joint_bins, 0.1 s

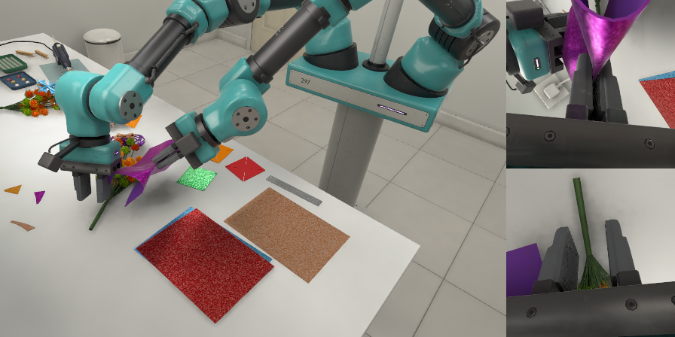R joints 0 76 36 -13 52 154, 901 -246 790, 28 16 -95, 48 -88 0, 28. L joints -24 67 82 -28 -12 63, 793 -160 847, 56 -59 -58, -1 69 -72, 3. Camera 1179 277 1286, -67 -40 -62, -55 83 6

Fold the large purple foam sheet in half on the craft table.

128 130 127 125 132 132 77 129 131 129 128 125 131 0
